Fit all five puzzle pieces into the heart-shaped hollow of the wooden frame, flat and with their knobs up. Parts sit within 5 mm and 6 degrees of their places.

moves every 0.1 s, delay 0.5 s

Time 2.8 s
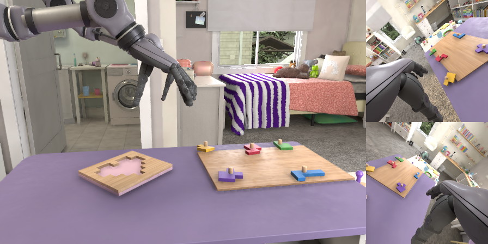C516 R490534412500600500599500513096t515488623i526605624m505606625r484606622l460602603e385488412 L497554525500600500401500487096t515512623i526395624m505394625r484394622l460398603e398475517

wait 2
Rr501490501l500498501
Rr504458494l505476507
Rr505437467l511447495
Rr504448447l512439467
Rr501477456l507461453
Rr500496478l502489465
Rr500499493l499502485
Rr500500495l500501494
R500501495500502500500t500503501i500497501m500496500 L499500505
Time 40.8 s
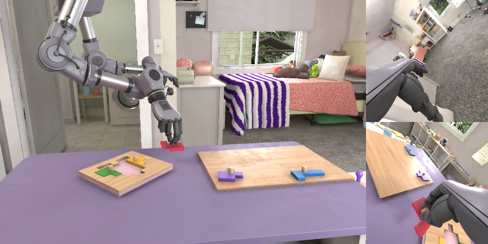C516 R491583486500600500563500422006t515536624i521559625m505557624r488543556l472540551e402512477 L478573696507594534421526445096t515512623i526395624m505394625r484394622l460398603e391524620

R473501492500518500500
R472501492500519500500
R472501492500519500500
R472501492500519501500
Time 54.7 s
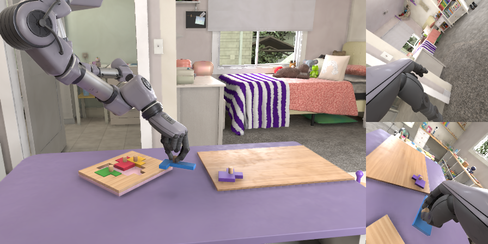C516 R495584451500600499595500470006t515536624i521558625m505558625r488543556l472540551e419494413 L436573659496594535443526422096t515512623i526395624m505394625r484394622l460398603e378524558

B507560441
B506553448
B505543457
B503531469
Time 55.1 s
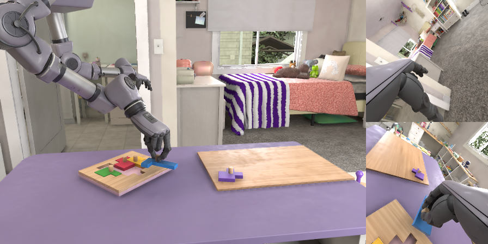C516 R482584453500600499593500462006t515536624i521558625m505558625r488543556l472540551e399494423 L441573665499594535437526427096t515512623i526395624m505394625r484394622l460398603e374524573

B502518482
hold
hold
hold
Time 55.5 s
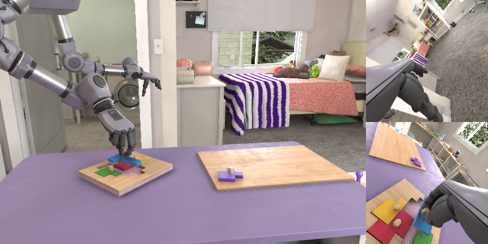C516 R455584461499600499585500447006t515536624i521558625m505558625r488543556l472540551e370494445 L453573677505594535425526439096t515512623i526395624m505394625r484394622l460398603e371524597

hold
hold
hold
R499504500499501498500
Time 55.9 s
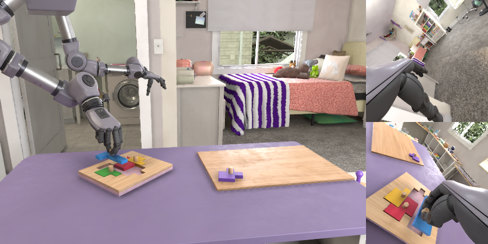C516 R444584466499600499580500440006t515536624i521558625m505558625r488543556l472540551e360494455 L459573682508594534420526446096t515512623i526395624m505394625r484394622l460398603e371524606

R498509501498501497500
R498513502
R499513501
R500511500
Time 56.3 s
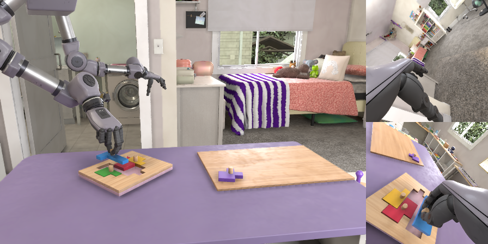C516 R445584465499600499580500440006t515536624i521558625m505558625r488543556l472540551e361494454 L459573681508594534420526446096t515512623i526395624m505394625r484394622l460398603e371524605

R500508500
R500507500
R500507500
R499507500
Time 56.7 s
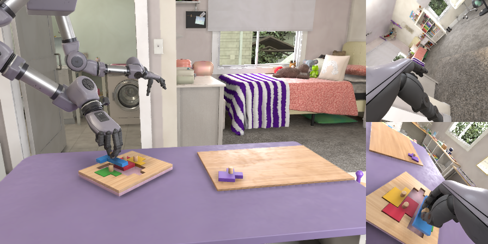C516 R444588466502600497579497439006t515536624i521558625m505558625r488543556l472540551e360495457 L459573681508594534420526446096t515512623i526395624m505394625r484394622l460398603e371524605

R499505501
R499505500
R500505500
hold
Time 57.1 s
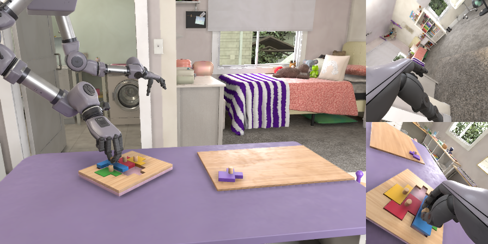C516 R444592466502600497579497439006t515536624i521558625m505558625r488543556l472540551e362497458 L459573681508594534420526446096t515512623i526395624m505394625r484394622l460398603e371524605

hold
R500501500500501500500t501508497i500495498m500496498
R501500500500502500500t500503499i500498499m500499499
Rt500499500i500501500m500501500
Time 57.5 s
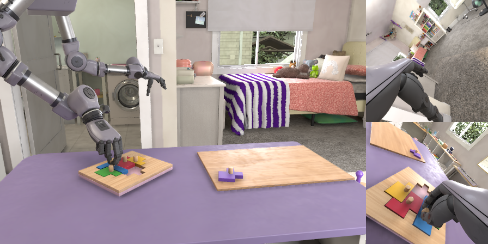C516 R444594466502600497579497439006t515536624i521558625m505558625r488543556l472540551e362498459 L459573681508594534420526446096t515512623i526395624m505394625r484394622l460398603e371524605

hold
Ri500501500m500501500
Rt500499500i500501500m500501500
R499499500i500502500m500501500
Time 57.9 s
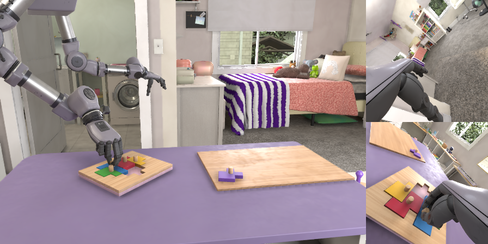C516 R444595466502600497579497439006t515536623i521557625m505558625r488543556l472540551e362499460 L459573681508594534420526446096t515512623i526395624m505394625r484394622l460398603e371524605

R499495500500499500500t500495500i501506500m500506500r500500501l500500501
R500490500500498500500t500493500i501507500m500507500r500499505l500499504
R502482499l501498505
R507477499500498500500t500496501i500503501r500499505l501498506
R522482497500494500500r500499505
R538491495500491500500i500501500r500499505l500500503
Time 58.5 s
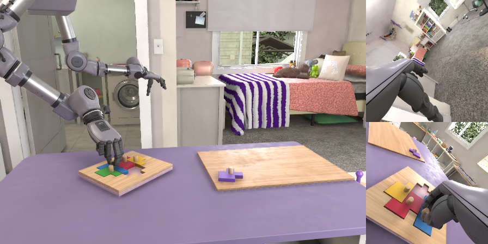C516 R444594466502600497578497438011t515534624i522559625m505560625r488543556l472540551e362499460 L459573681508594534420526446096t515512623i526395624m505394625r484394622l460398603e371524605

R549496493500489500500r500499504
R552499493500488500500r500499502l500500501
R553500493500487500500
R554499493500487500500
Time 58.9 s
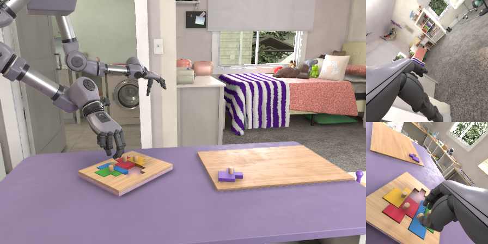C516 R446586466502600497581497441025t514527624i522567625m505567625r488542561l473538557e361496457 L459573681508594534420526446096t515512623i526395624m505394625r484394622l460398603e371524605

R554499493500487501500
R553499493501487501500
R553499493501487500500
R552499492500487500500
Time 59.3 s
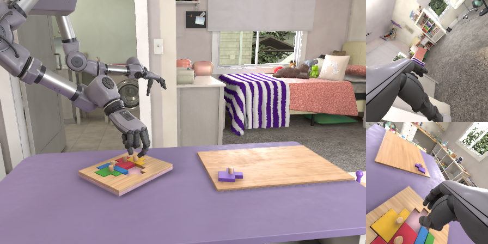C516 R467585463502600498590497456026t514526625i522567625m505567625r489540566l473538559e376498446 L459573681508594534420526446096t515512623i526395624m505394625r484394622l460398603e371524605

R553500493500487500500
R553500493500488500500
R553500493500488500500
R551500493500487500500
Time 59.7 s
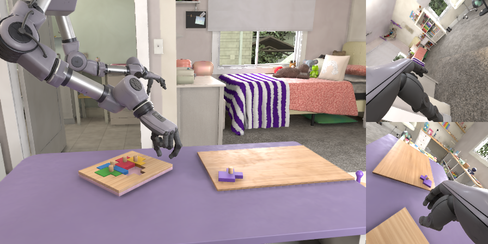C516 R490585460501600500597499474026t514526625i522567625m505567625r489540566l473538559e396501439 L459573681508594534420526446096t515512623i526395624m505394625r484394622l460398603e371524605

R545502494499489500500
R539504495499491500500
R528504497500493500500
R519503498500495500500
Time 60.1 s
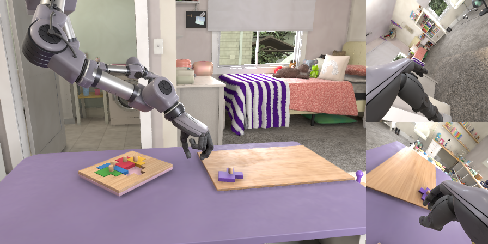C516 R511585457501600500600499491026t514526625i522567625m505567625r489540566l473538559e414503440 L459573681508594534420526446096t515512623i526395624m505394625r484394622l460398603e371524605

R511502498499497500500
R506502499499498500500
hold
hold
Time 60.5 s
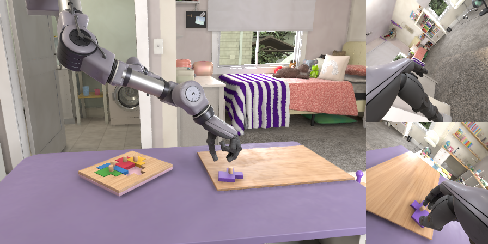C516 R531586455500600500600500507026t514526625i522567625m505567625r489540566l473538559e431506447 L460573681508594534420526446096t515512623i526395624m505394625r484394622l460398603e371524605

R500500500
hold
hold
hold
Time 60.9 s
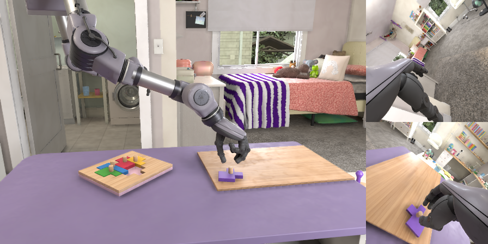C516 R537587454500600500599500513026t514526625i522567625m505567625r489540566l473538559e438507451 L459573681508594534420526446096t515512623i526395624m505394625r484394622l460398603e371524605

R500507500t501505500i500498501m500498501
R500513500t501506500i499494501m500494501
R500515500t500506500i499493500m500496500
R500514500t500505500i499493500m500494500
R500510500t500501499i500497499m500498499
R500507500t501507498i500495499m500496499r500500499l500500499
R500505500t501514495i499492497m500493497r500500497l500500497
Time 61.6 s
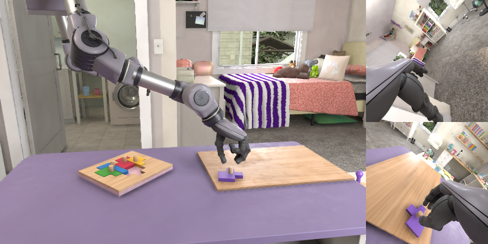C516 R537587454500600500599500513026t514526625i522567625m505567625r489540566l473538559e438507452 L459573681508594534420526446096t515512623i526395624m505394625r484394622l460398603e371524605

Rt501512497m500494498
Rt501509498i500494498m500497499r500500497
R500501499t501511497i499494498m500496499r500500497l500500498
Rt502513496i499493498m500495498l500500498
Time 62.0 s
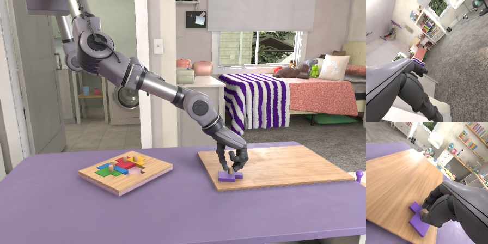C516 R537593454500600500599500513012t515533625i522560626m505561626r489540566l473538559e441509456 L459573681508594534420526446096t515512623i526395624m505394625r484394622l460398603e371524605

Rt502515494i499492497r500500497l500500498
Rt502517494i499491497m500494497r500501497l500501498
R500496500t502516494l500501498
R499490500t502515495r500501498l500501498
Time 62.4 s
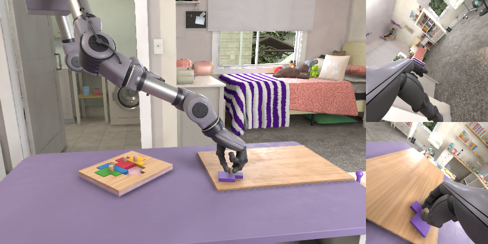C516 R537595454500600500599500513007t515536624i521558625m505557624r489540563l473538557e441509457 L459573681508594534420526446096t515512623i526395624m505394625r484394622l460398603e371524605

R496484499500504500500t502511496i499493497m500496498r500501498l500501498
R491481500500508500500t501508498i500494498m500497499
R486483501500511500500r500501499l500501499
R482487501500514500500t501509497r500501499l500501499
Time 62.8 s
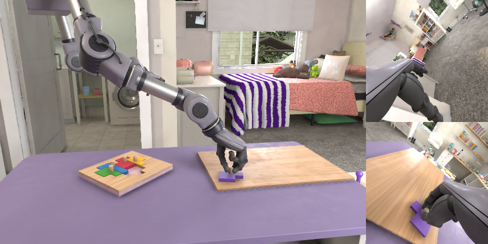C516 R537595454500600500599500513006t515537624i521558625m505557624r488541559l473538554e441509457 L459573681508594534420526446096t515512623i526395624m505394625r484394622l460398603e371524605

R480491502501517500500t502511496i499493498m500496498
R478494502501518500500t502513496m500495498
R478496502500518500500t502512496i499492497
R478497502500519500500
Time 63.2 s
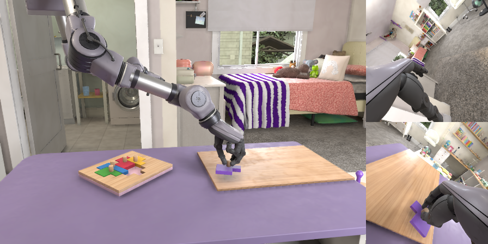C516 R535589454500600500600500507006t515536624i521558625m505557624r488542557l472539552e436508452 L459573681508594534420526446096t515512623i526395624m505394625r484394622l460398603e371524605

R479498502501519500500t501511496
R478499502501519500500
R478500501500518500500
R478500501500518501500
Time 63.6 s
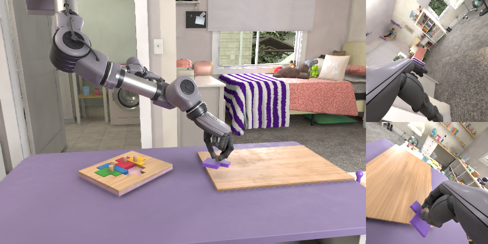C516 R525584454500600500598500480006t515537624i521558625m505557625r488543556l472540551e427507447 L459573681508594534420526446096t515512623i526395624m505394625r484394622l460398603e371524605

R478500502500518501500
R478500502500518500500t501510497i499494498m500496498
R478501502500518500500t501509497m500497498
R478500501500518501500t501510497m500496498
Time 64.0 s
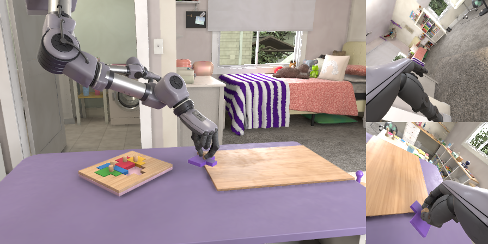C516 R516583455501600500589499454006t515536624i521558625m505557625r488543556l472540551e419508447 L459573681508594534420526446096t515512623i526395624m505394625r484394622l460398603e371524605

R479500502500518501500t501509497m500497498
R478500502499518500500t501508497i500494498
R478500502499518500500t501510497m500496498
R478501501500518501500t501508498i500495498m500497499
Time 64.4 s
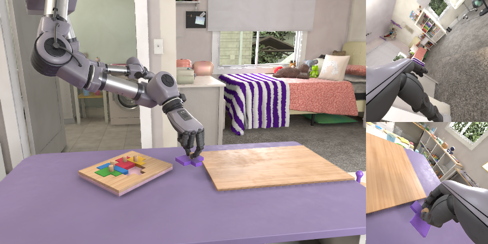C516 R506583456501600500573500431006t515536624i521558625m505557625r488543556l472540551e413510449 L459573681508594534420526446096t515512623i526395624m505394625r484394622l460398603e371524605

R479500501500518501500t501509497i500494498
R478500501500518500500t501508498i500495498
R478500502500518500500
R478500502500518501500
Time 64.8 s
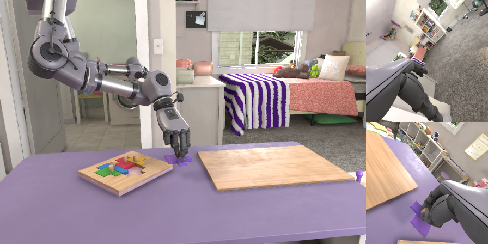C516 R497583456501600499551499414007t515536624i521558625m505557624r488543556l472540551e409513453 L459573681508594534420526446096t515512623i526395624m505394625r484394622l460398603e371524605

R479500502500518501500
R479501501500518500500t502510497i499494498m500496498
R478501501500519500500t502508498i500495499m500497499
R478500502500519501500
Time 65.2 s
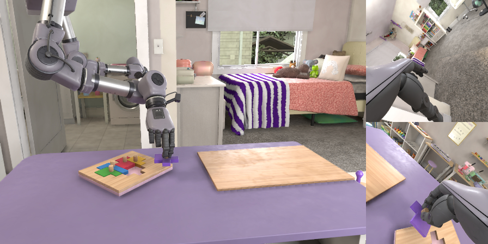C516 R488583457500600500529499404007t515536624i521558625m505558624r488543556l472540551e405514456 L459573681508594534420526446096t515512623i526395624m505394625r484394622l460398603e371524605

R478500502500518501500t501508497i500494498
R479501501500517500500t501510496i499493497m500496498
R481501501500516500500t501508497i500494498
R483501501500514501500t501507498m500497499
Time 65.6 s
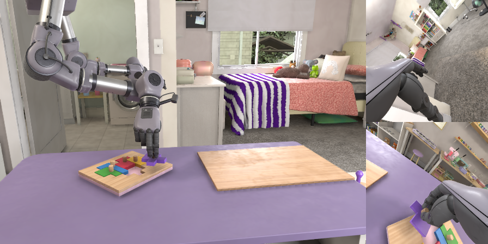C516 R478583457500600500499500400007t515536624i521558625m505558624r488543556l472540551e402515459 L459573681508594534420526446096t515512623i526395624m505394625r484394622l460398603e371524605

R488501501500510501500
R492500500500507500500
R496500500500504500500
R497500500500502500500
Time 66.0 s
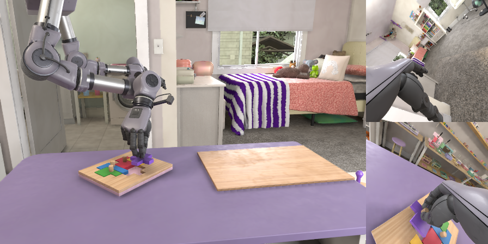C516 R468584458500600500472500404006t515536624i521558625m505557624r488543556l472540551e400515459 L459573681508594534420526446096t515512623i526395624m505394625r484394622l460398603e371524605

hold
hold
hold
R501505500500499501500
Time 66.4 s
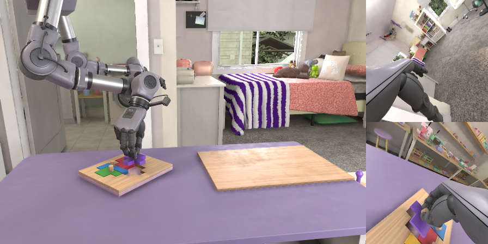C516 R463584458500600499459500409007t515536624i521558625m505557625r488543556l472540551e399515459 L459573681508594534420526446096t515512623i526395624m505394625r484394622l460398603e371524605

R501510501501498501500
R500512501
R500512500
R500511500
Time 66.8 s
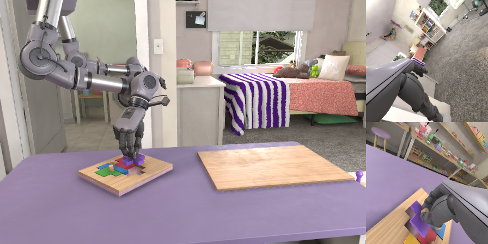C516 R463584458500600499458500409007t515536624i521558625m505557625r488543556l472540551e398515459 L459573681508594534420526446096t515512623i526395624m505394625r484394622l460398603e371524605

R500509500
R500507500
R500506500
R500506500
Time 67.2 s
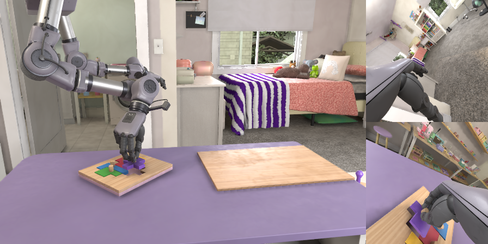C516 R463588458499600500460500408007t515536624i521558625m505557625r488543556l472540551e399516461 L459573681508594534420526446096t515512623i526395624m505394625r484394622l460398603e371524605

R500506500
R500505500
R500504500
R500503500
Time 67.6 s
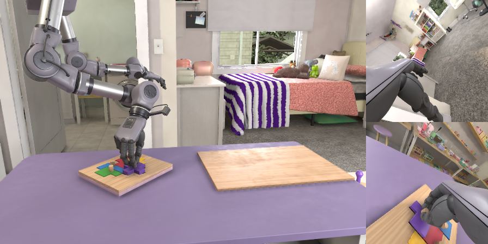C516 R463591459499600500460500408007t515536624i521558625m505557625r488543556l472540551e399517463 L459573681508594534420526446096t515512623i526395624m505394625r484394622l460398603e371524605

Rt500509497m500497498
Rt501510497
Rt501512496i500494498m500496498
Rt501509497i500495498
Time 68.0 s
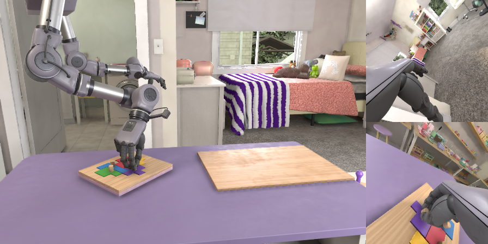C516 R463594458499600500460500408007t515536624i521558625m505557625r488543556l472540551e399517464 L459573681508594534420526446096t515512623i526395624m505394625r484394622l460398603e371524605

R500500500500501500500t500503499i500498499m500499499
R500500501500502500500t500499500i500501500m500501500
Rt500499500
Rt500499500i500501500m500501500
R499500500t500499500i500501500m500501500
Rt500498500i500502500m500502500
R500499500
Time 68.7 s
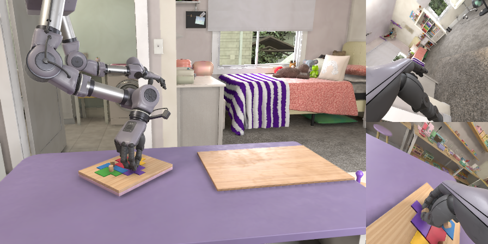C516 R463594458499600500459500409007t515536624i521558625m505557624r488543556l472540551e400518464 L459573681508594534420526446096t515512623i526395624m505394625r484394622l460398603e371524605

R500495499500499500500t500495500i501505500m500505500r500499502l500499501
R500490499500498500500t500492500i501508500m500508501r500499505l500499504
R500482499t500489500i501511500m500511501r500499505l501497505
R500475499t500488500i501512500m500512501r500499505l501498506
R499466497t500488500i501512500m500512500r500499505
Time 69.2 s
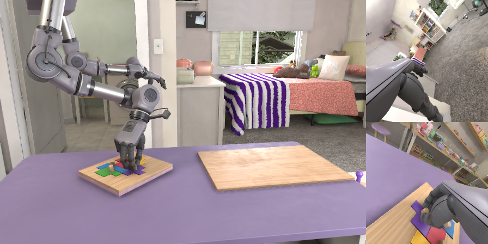C516 R463594459499600500458500409012t515533624i522560625m505560624r488543556l472540551e400518464 L459573681508594534420526446096t515512623i526395624m505394625r484394622l460398603e371524605

R497461494t500488500i501511500m500512500r500499505l500500503
R491461485t500488500i501511500m500512500
R486462476t500490500i501509500m500509500
R483473472l500500501
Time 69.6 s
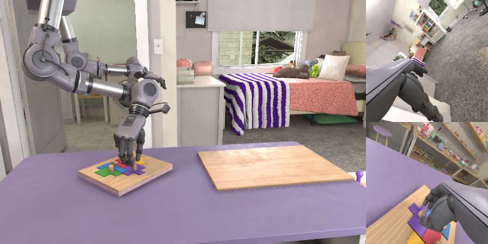C516 R463589458499600500460500408031t515524624i523570625m505570625r488541560l473538555e399516462 L459573681508594534420526446096t515512623i526395624m505394625r484394622l460398603e371524605

R483484473
R485493479
R489497485
R494499491
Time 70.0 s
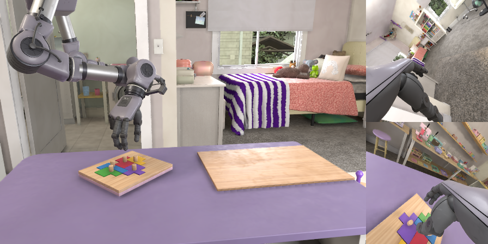C516 R460572454500600500460500408060t515510624i524584625m505585625r489540566l473537559e398509449 L459573681508594534420526446096t515512623i526395624m505394625r484394622l460398603e371524605

R497499495
R499500497
hold
hold
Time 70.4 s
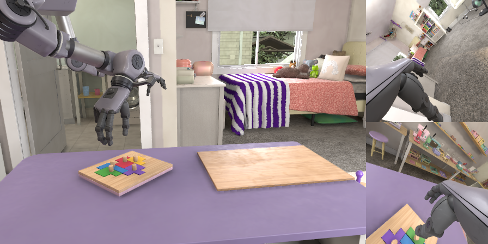C516 R454566444500600500460500408068t515505624i524588625m505588625r489540566l473537559e402487427 L459573681508594534420526446096t515512623i526395624m505394625r484394622l460398603e371524605

hold
hold
hold
hold
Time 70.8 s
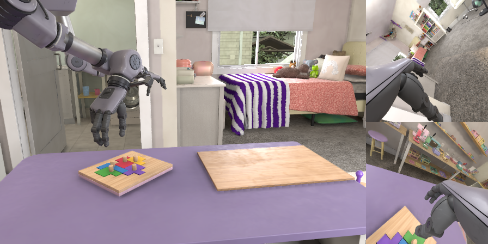C516 R452566441499600500460500408068t515505624i524588625m505588625r489540566l473537559e405480422 L459573681508594534420526446096t515512623i526395624m505394625r484394622l460398603e371524605

hold
hold
hold
hold
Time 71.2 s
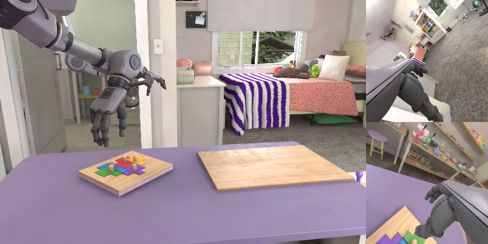C516 R452566441499600500460500408068t515505624i524588625m505588625r489540566l473537559e405480422 L459573681508594534420526446096t515512623i526395624m505394625r484394622l460398603e371524605

hold
hold
hold
hold
